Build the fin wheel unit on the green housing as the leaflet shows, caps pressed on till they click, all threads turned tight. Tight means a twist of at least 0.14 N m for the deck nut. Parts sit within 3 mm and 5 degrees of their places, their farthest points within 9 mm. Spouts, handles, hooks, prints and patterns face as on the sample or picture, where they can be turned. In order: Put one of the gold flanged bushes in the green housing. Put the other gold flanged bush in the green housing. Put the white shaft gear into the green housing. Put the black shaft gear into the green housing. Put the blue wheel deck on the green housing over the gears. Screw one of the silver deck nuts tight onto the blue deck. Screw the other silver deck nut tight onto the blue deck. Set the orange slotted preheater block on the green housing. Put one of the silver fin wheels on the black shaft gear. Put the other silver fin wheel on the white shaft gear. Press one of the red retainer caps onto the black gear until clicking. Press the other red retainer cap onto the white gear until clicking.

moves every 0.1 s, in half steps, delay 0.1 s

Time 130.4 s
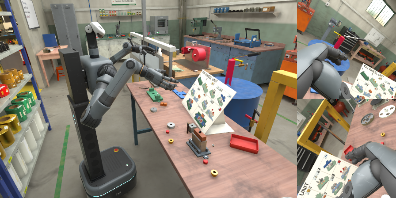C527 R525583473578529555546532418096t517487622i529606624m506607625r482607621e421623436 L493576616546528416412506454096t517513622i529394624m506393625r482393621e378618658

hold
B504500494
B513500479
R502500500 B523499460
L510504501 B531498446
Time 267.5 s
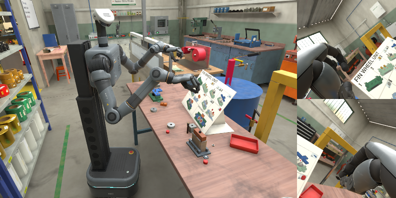C527 R556594450562576483574436480000t516541623i524552625m506550624r487541561e445635460 L557584574552577462438564545011t518473608i526434609m506456575r487460566e457619643

B500500429
L500500498 B500500425
B500500421
R498500498 B500500419
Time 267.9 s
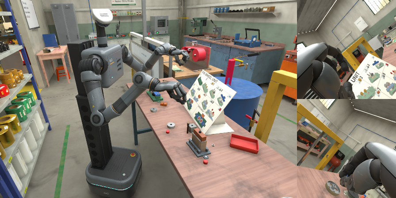C527 R532595420557576470568436465000t516541623i524552625m506550624r487541561e426635454 L560584541543577452449564558011t518473608i526434609m506456575r487460566e477619631

B500500417
B500500416
B500500414
B500500415
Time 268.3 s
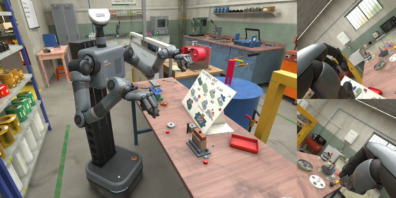C527 R497595393548576457557436449000t516541623i524552625m506550624r487541561e404635453 L555584504530577443465564568011t518473608i526434609m506456575r487460566e497619611

B500500415
B500500417
B500500419
B500500421
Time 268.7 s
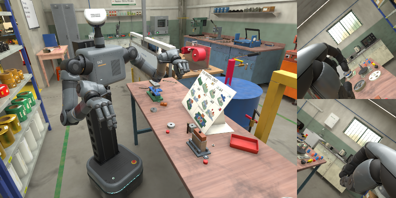C527 R457595376535576446543436437000t516541623i524552625m506550624r487541561e381635457 L540584468514577437483564575011t518473608i526434609m506456575r487460566e511619587

B500500424
B500500428
B500500433
R502498500 B500500439
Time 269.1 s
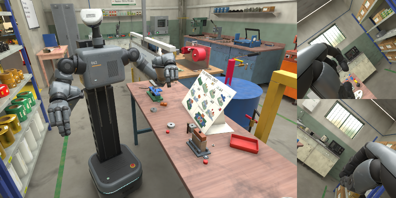C527 R419595369522576440527436429000t516541623i524552625m506550624r487541561e362635465 L520584440500577436501564577011t518473608i526434609m506456575r487460566e518619562

B500500444
B500500449
R502500502 L502500502 B500500455
B500500462
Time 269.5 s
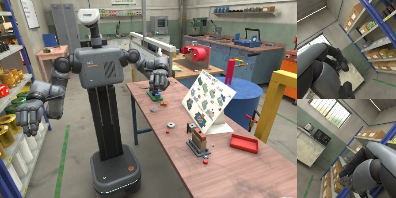C527 R390594370512576437515436425000t516541623i524552625m506550624r487541561e350635474 L502584423489577437513564575011t518473608i526434609m506456575r487460566e520619543

B500500469
B500500476
R502500500 L502500502 B500500483
R504500498 L504500502 B500500490
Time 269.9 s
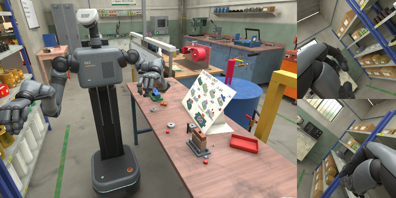C527 R375594372507576436509436424000t516541623i524552625m506550624r487541561e343635480 L491584416484577438520564574011t518473608i526434609m506456575r487460566e519619532

B502500497
B508500501
B518500501
B529500501
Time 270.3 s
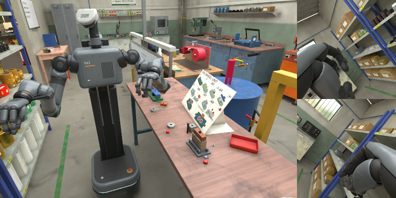C527 R374594371506576436508435424000t516541623i524552625m506550624r487541561e343635480 L491583414483576438521565574011t518473608i526434609m506456575r487460566e520619529

B539500501
B548500501
L500502496 B555500501
B560500501
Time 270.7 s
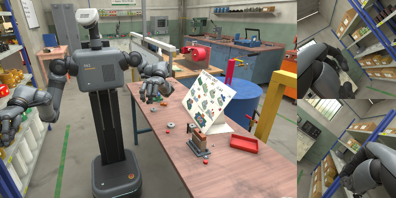C527 R380594353506576436508435424000t516541623i524552625m506550624r487541561e348635465 L496584396483577438521564574011t518473608i526434609m506456575r487460566e525619514

B564500501
R500500500 B567500501
B567500501
B566500501
